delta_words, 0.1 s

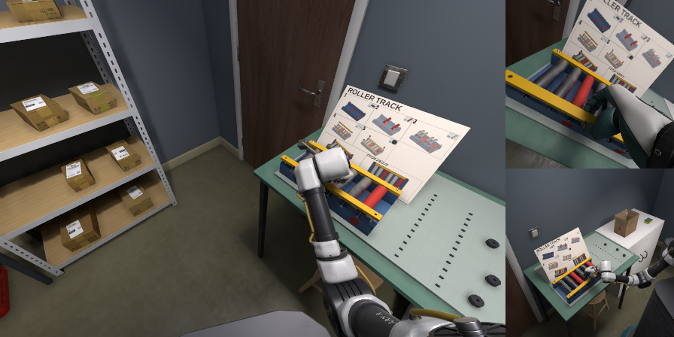R 246 546 485, -8 99 14, 74 -4 67, 18, tips 15 30 125, 23 63 125, 7 63 126, -10 43 56, -22 41 51. Base. Camera 653, 0 71 71, 100 0 0

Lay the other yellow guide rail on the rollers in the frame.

R right 1 down 4 tipleft 1 close 15t500512497i500496499m499494498r500500500l501499501
